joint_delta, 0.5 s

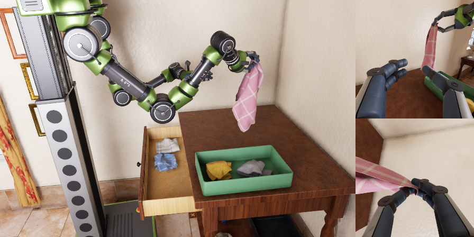R joints 1 36 104 20 -104 -21, 754 -123 1242, 85 50 -18, 15 10 98, 0, tips 0 -6 146, 12 2 147, -12 5 147. L joints 10 4 108 86 -86 18, 608 106 1117, 82 -57 2, -57 -82 -8, 30, tips 0 24 146, 12 -23 147, -12 -23 147. Torso joints 650. Base. Camera 259 -1214 1542, 12 89 -43, 99 -16 -5

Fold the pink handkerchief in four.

R500498508501496501500t500517491i500487494m500486493 L501496507500499502500t500500500i500500500m500500500 B502499500
